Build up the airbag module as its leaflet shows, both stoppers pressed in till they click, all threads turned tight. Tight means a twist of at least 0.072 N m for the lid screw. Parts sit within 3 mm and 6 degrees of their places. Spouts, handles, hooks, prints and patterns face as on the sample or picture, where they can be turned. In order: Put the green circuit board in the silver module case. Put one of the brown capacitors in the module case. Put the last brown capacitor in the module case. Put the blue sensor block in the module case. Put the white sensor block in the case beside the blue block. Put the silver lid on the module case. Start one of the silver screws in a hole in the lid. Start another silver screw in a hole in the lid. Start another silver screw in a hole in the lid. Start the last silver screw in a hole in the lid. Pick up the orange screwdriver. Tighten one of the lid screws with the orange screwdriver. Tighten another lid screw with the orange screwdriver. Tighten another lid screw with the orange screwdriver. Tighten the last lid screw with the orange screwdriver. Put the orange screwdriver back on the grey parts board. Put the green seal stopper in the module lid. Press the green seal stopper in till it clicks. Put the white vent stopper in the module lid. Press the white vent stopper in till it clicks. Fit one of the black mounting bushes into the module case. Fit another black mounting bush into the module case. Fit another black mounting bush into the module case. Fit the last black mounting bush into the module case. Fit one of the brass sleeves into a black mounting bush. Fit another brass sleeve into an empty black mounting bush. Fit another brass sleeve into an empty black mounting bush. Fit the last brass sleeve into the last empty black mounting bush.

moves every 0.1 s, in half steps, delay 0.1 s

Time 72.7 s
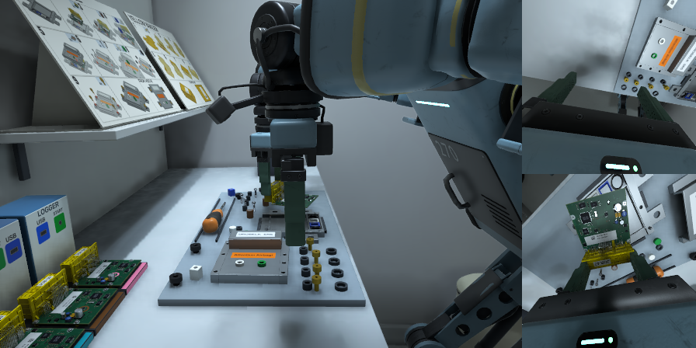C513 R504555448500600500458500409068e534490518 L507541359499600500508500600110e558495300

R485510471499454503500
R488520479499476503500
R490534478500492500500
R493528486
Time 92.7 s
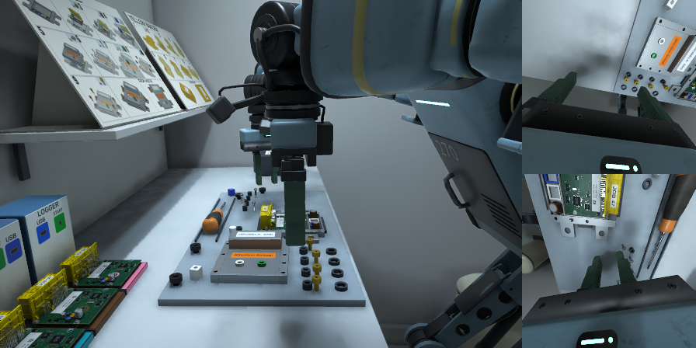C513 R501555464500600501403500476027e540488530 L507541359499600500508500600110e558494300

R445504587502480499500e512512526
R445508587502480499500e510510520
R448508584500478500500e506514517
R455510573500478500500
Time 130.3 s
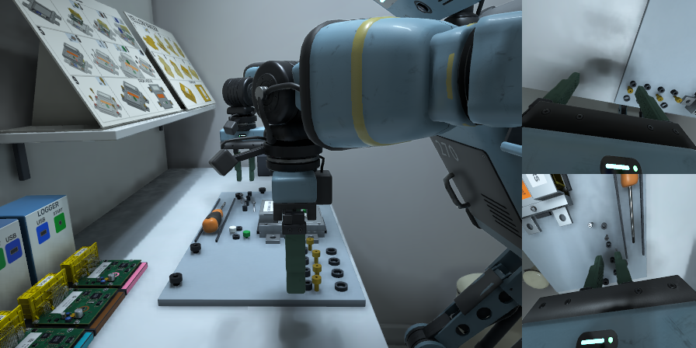C513 R488557479500600501400500499021e540492534 L507556359499600500507500600101e558499300

R486510514501452502500e499510503
R489518515502480499500
R491514510500494500500
R495514504
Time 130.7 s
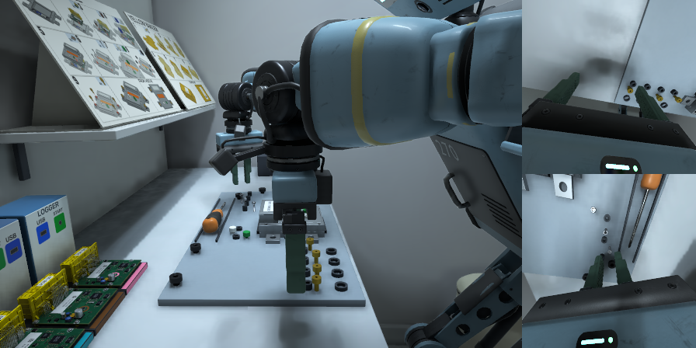C513 R485559481500600501405500470021e540495534 L507556359499600500507500600101e558498300

R499508503
hold
hold
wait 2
R499510498
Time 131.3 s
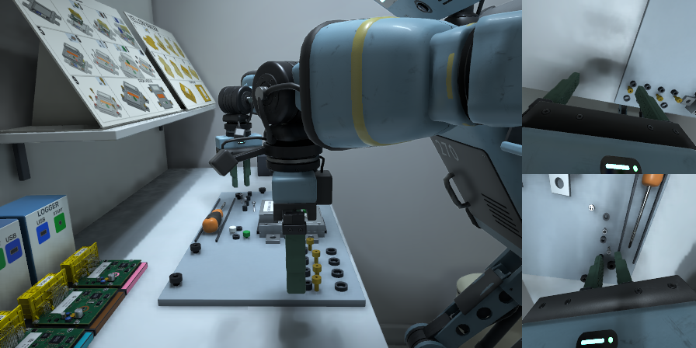C513 R484561482500600501405500469021e540496534 L507556359499600500507500600101e558499300

R501522497
R502528499
R502524499
R500518500
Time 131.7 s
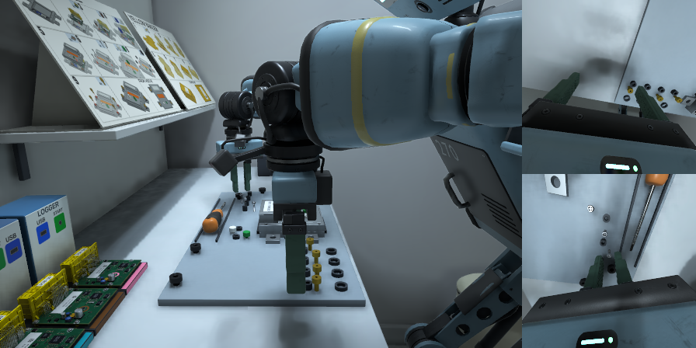C513 R485565482500600501405500469021e540498534 L507556359499600500507500600101e558499300

R500510500
R500504500
hold
R500500500500500500479
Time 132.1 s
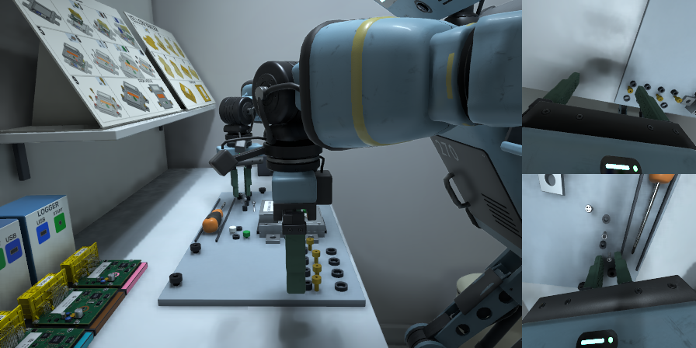C513 R485567482500600501405500469021e540499534 L507556359499600500507500600101e558499300

hold
hold
hold
hold
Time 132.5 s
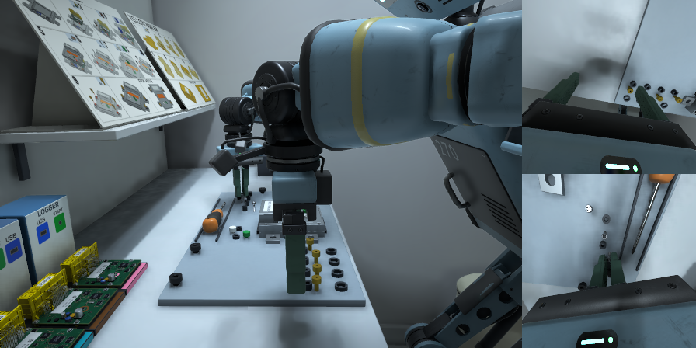C513 R485567482500600501405500469008e540499534 L507556359499600500507500600101e558499300

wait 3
R500478500
R503456497500498500500
R517444487500484500500
R531446475500466500500
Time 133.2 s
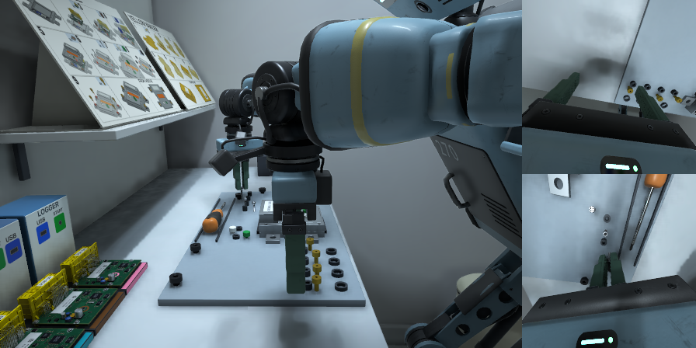C513 R485562482499600501405500469008e540497534 L507556359499600500507500600101e558499300

R548460463500438500500e508472504
R560474454501414497500
R568486449501404497500
R573492443499400498500
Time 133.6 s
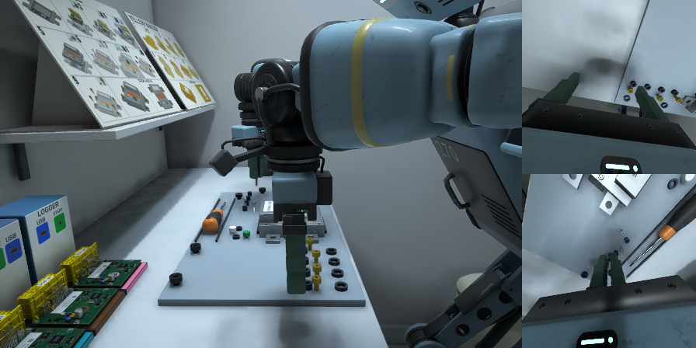C513 R495554474499600501428500431008e541492535 L507556359499600500507500600101e558499300

R576498441499398498500
R576500441499398498500e493496486
R574504442499400498500
R570508446500404500500
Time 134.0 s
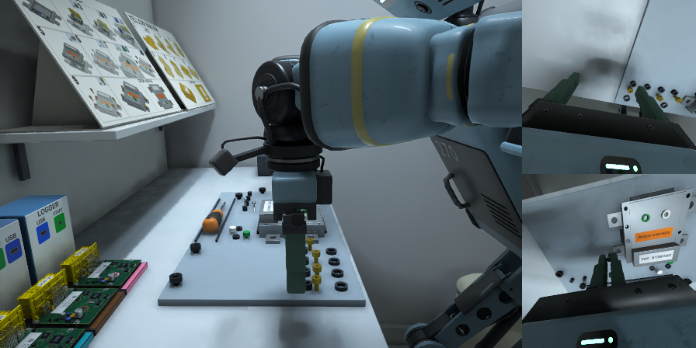C513 R514553461499600501507501400008e540492533 L507556359499600500507500600101e558499300

R555512458500414500500
R540512470499430498500
R529514476499458498500e492504484
R523516481500482500500
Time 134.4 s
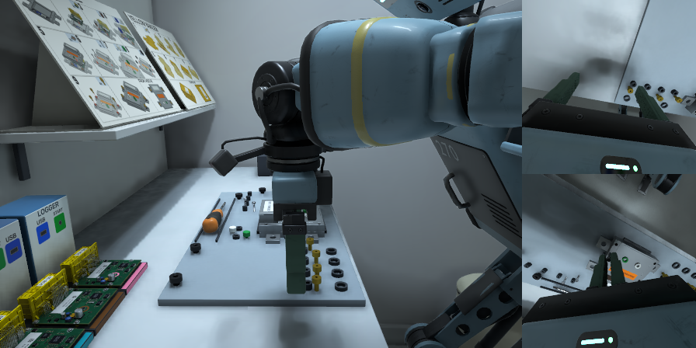C513 R524555453500600501558501419008e537494528 L507556359499600500507500600101e558499300

R513516489
R507514495
R502508499
hold
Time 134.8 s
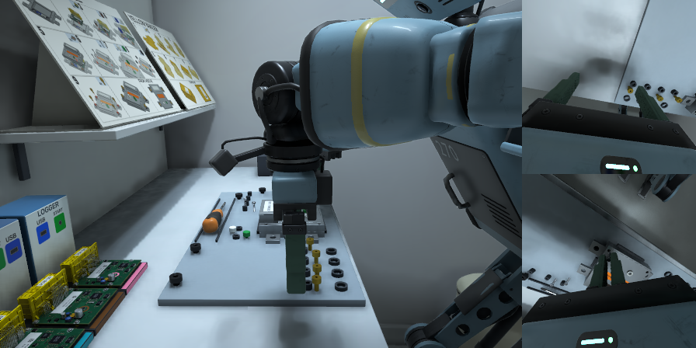C513 R528558450500600501565501424008e536495526 L507556359499600500507500600101e558499300

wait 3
R501504502
R501508502
R500510500
R500510500
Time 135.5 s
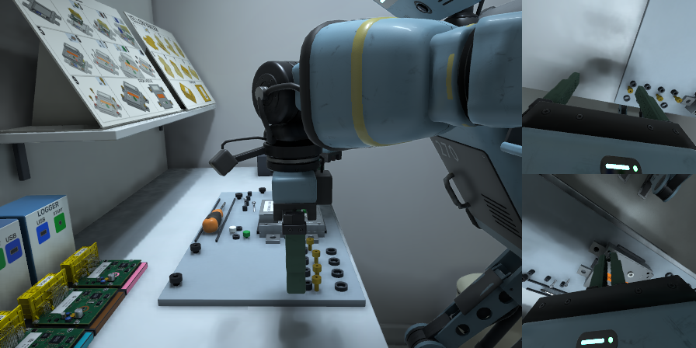C513 R528559450500600501564501423008e536495526 L507556359499600500507500600101e558499300

R500512500
R500512500
R500510500500498500500
R500510500
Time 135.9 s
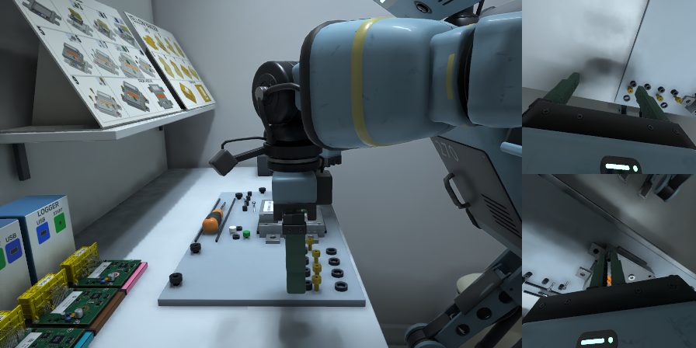C513 R528562450500600501564501423008e536497526 L507556359499600500507500600101e558499300

R500512500
R500512500
R500512500
R500510500
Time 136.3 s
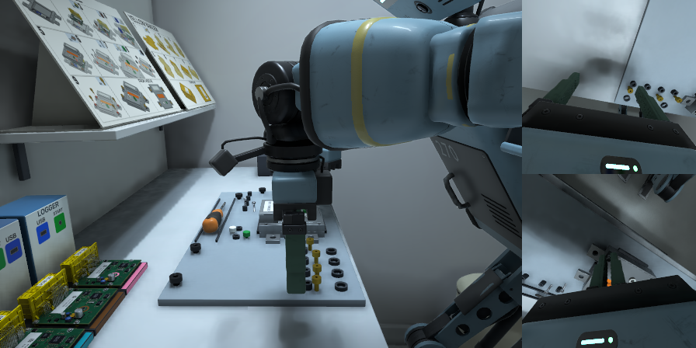C513 R528565450500600501565501424008e536498526 L507556359499600500507500600101e558499300

R500508500
hold
hold
R500502500500534500500
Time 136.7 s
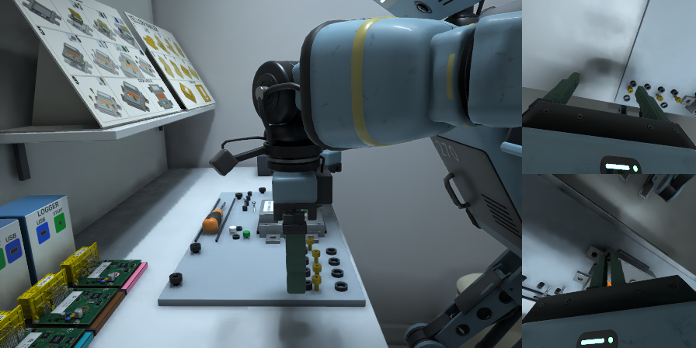C513 R528566450500600501565501424008e536499526 L507556359499600500507500600101e558499300

R500502500500570500500e501494502
R500502500500592500500
R500502500500604500500
R500502500498610501500e501498504 L500500500
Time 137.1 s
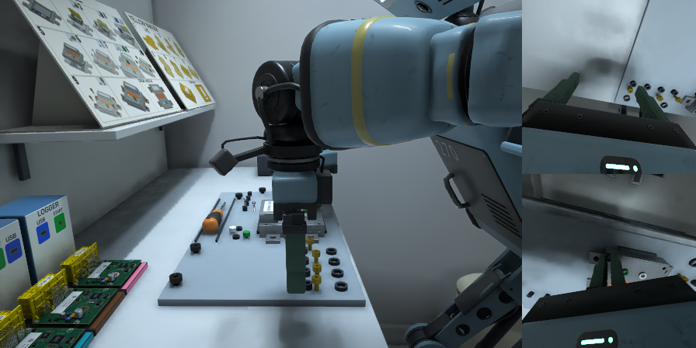C513 R528566450500600501526501404008e536498526 L507556359499600500507500600101e558499300

R500502500498610501500
R500502500500608500500e501492502
R500502500500610500500
R500502500500610500500
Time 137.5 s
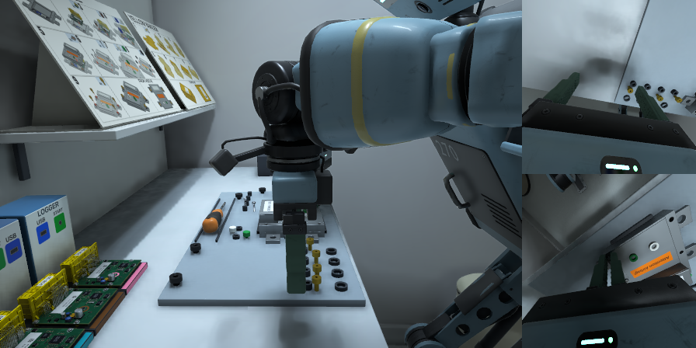C513 R528566450500600501447500415008e536497526 L507556359499600500507500600101e558499300

R500502500500610500500e501492502
R500502500500610500500
R500502500500610500500
R500502500500610500500e501492502
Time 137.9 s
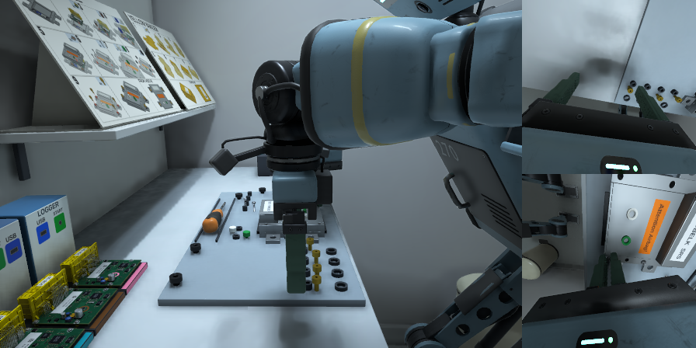C513 R528566450500600501401500483008e536496525 L507556359499600500507500600101e558499300

R500502500498610501500
R500502500500608500500
R500502500500608500500e499494498
R500502500500610500500
